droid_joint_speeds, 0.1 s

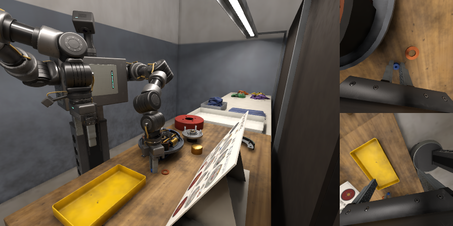R joints 118 29 -115 116 -69 18 85, 477 -206 190, 0 0 -100, -100 0 0, 110. L joints 95 -9 -126 63 -58 20 59, 582 7 13, 0 0 -100, 96 -29 0, 17. Torso joints 752. Base. Camera 1037 -368 425, -67 69 -27, 71 70 2

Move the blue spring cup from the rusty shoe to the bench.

[0.01, 0.00, 0.00, 0.02, 0.00, 0.00, 0.02, 0.00, 0.01, 0.01, 0.01, 0.03, 0.00, -0.02, 0.01, 0.75, 0.000, 0.000, 0.000, 0.00]
